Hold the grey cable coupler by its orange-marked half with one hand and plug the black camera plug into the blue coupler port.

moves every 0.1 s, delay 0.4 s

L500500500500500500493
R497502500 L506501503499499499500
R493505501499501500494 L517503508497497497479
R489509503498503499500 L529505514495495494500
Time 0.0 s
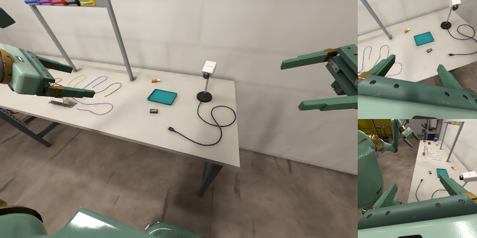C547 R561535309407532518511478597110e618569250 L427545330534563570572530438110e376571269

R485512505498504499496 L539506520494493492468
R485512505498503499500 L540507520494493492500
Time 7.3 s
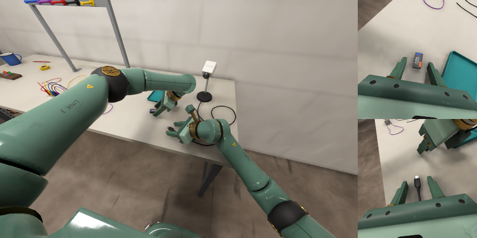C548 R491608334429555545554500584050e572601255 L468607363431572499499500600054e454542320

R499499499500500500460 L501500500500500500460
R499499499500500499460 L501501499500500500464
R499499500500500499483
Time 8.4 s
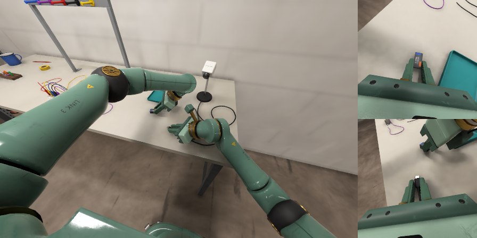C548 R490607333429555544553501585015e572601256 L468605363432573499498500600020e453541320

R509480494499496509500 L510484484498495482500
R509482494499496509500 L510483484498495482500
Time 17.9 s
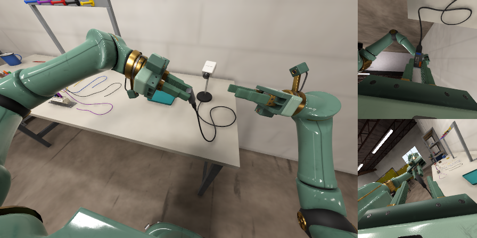C547 R535545317402484515508539592050e590597252 L507548318589544485525482595020e393546304

R502501497501503494500 L500509499516509505500
R502501497501503494500 L500510499516510505500
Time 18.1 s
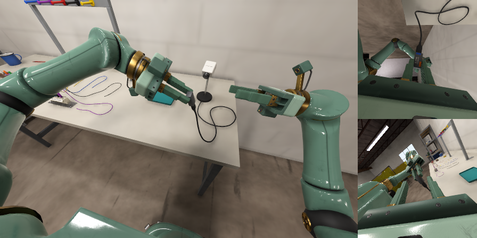C547 R535545317402489517512538592050e592596251 L507550318586549485532472590020e395546305

R502502497500502493500 L500510499515510506500
R502502497500502493500 L500510499515509506500
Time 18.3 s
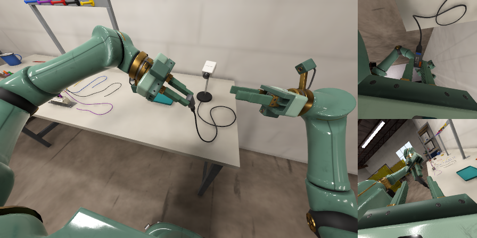C547 R536546316402494519515537592050e594595251 L507552318582555484540464584020e397546306

R502501497501503494500 L500509499516509505500
R502501497501503494500 L500510499516510505500
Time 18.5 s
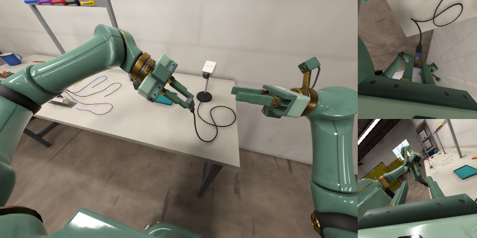C547 R536546316402498521519535592050e596594250 L507554318579560485548456576020e398545307

R502502497501502494500 L500512500516510505500
R503502497500502494500 L501514500515509505500
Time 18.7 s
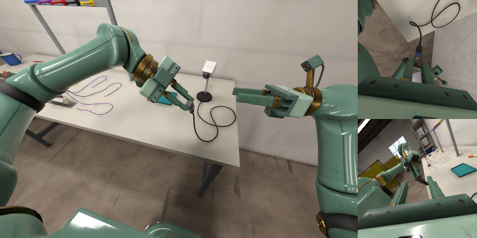C547 R537546315403503522522534591050e598593250 L507557318575565487555450567020e400545309

R502501497500503493500 L501516500515509505500
R502501497501503493500 L500517500516510505500
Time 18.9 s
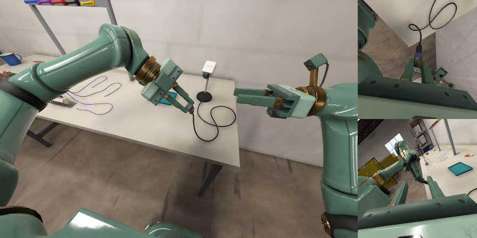C547 R537547315403507525526532591050e600592250 L507559318571570490562445556020e401545310

R502501497501502494500 L500517500516510505500
R502501497500502494500 L500517500516509506500
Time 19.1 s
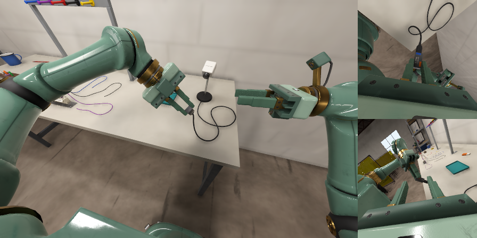C547 R538547314404512526529531591050e602591249 L508562318568573493568442544020e403545310

R503501497500503494500e505495500 L501517499515509505500
R503501497501503493500 L501517500515510505500
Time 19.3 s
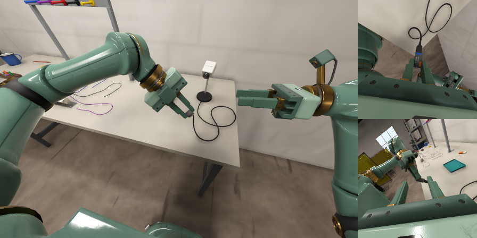C547 R538548314406517529532529590050e604589249 L508566318564577497573440532020e404545311

R502502498501502493500 L501517500516510505500
R502502497501502494500 L501517501516510505500
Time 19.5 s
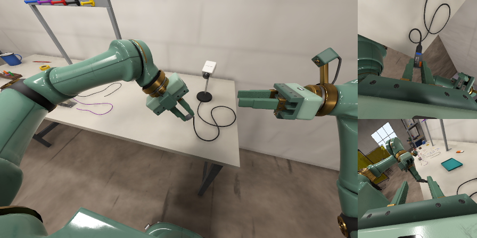C547 R539548313407521530535527590050e605588248 L508570318561579502578440519020e405547312

R503501497501503494500 L501516500516510505500
R503501497500503494500 L500516500516509505500
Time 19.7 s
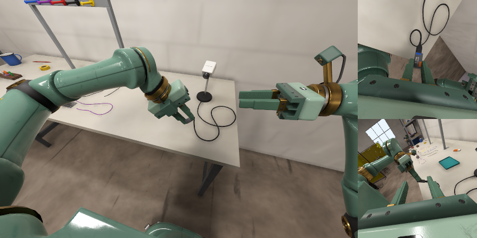C547 R540548313409525532538525589050e607587248 L508574318558581507581442507020e407548312

R502501497500502494500 L501516500515509505500
R503501497501502493500 L501516500515510505500
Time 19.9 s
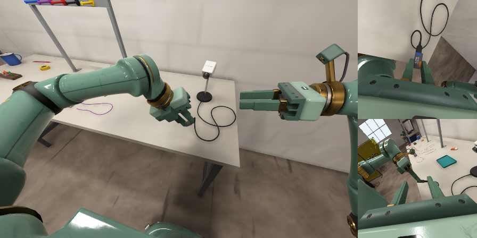C547 R540549313411530534541522589050e608585248 L508578318555583512584446493020e408549313

R503501498501503493500 L502516500516510505500
R503501497500503494500 L501516501516510505500
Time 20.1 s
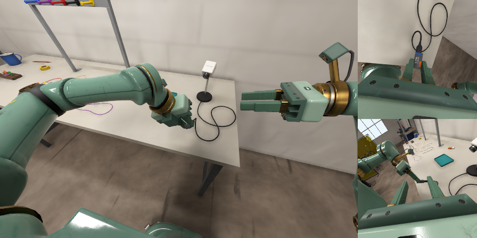C547 R541549312413534536544519588050e610584248 L509581319552583519585451480020e409551313

R503501497500502494500 L501515501515509505500e504508500
R502501497501502494500 L501515500515509505500e505508499
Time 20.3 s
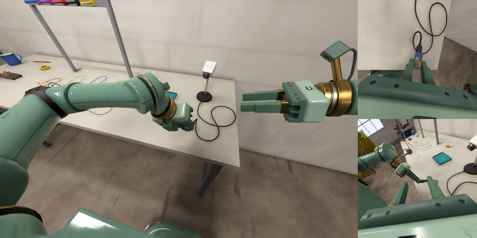C547 R541550311415538538546517587050e611582248 L509585319550583524585457469020e411553313

R503501497501503494500 L502515500516510505500
R503501497501503493500 L502516500516510505500
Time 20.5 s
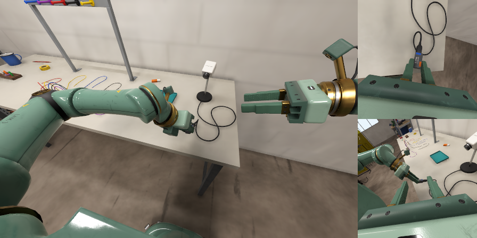C547 R542550311418542540549514586050e613580248 L509589319549582531584465458020e412555313

R503502497501502493500 L501519500514509505500
R503501497500502494500 L501521500511507504500
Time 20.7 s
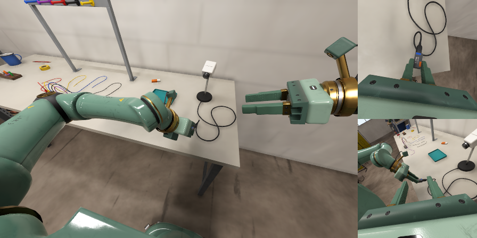C547 R543550311421545541551512585050e614578248 L510592320548580537582474449020e413557313

R503500497500503494500 L501519500508505502500
R502501497501502494500 L500515500505503501500
